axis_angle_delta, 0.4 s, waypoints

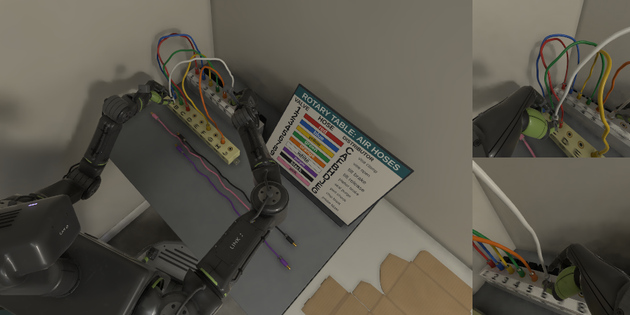R 729 -28 127, 23 65 -72, 94 -34 -1, 11, tips 16 29 124, 15 65 125, 7 44 66, -10 41 59, -22 40 54. L 607 164 164, 42 -53 -74, -80 -60 -2, 2, tips 15 -34 124, 16 -57 126, 7 -45 62, -10 -44 55, -22 -42 51. Base. Camera 130 -299 1034, 38 16 -91, 42 -91 1

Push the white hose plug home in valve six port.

right position: 0.0 0.0 0.0; rotation: 0.69 0.34 0.64 0.1; gripper: 0.7; thumb: -0.1 0.5 0.0; index: 0.0 -0.2 0.0; middle: -0.1 -0.1 0.8; ring: 0.0 -0.2 0.8; little: 0.0 -0.2 0.6
left position: 0.0 0.0 0.0; rotation: 0.21 0.98 -0.01 0.1; gripper: 0.0; thumb: 0.2 -1.9 -0.7; index: 0.3 2.0 -0.8; middle: 0.0 0.0 0.0; ring: 0.0 0.0 0.0; little: 0.0 0.0 0.0
base: 0.0 0.0 0.0
